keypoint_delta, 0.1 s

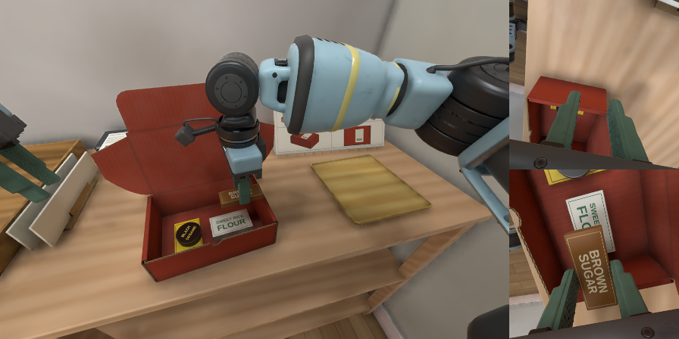R -27 288 286, 0 100 0, -31 0 95, 35. L -335 216 226, 24 97 9, -32 -1 95, 30. Base. Head -14 39. Camera 1258, 0 63 78, 100 0 0

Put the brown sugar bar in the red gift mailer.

R477501494498501505500501496 L500500500500499500500499500
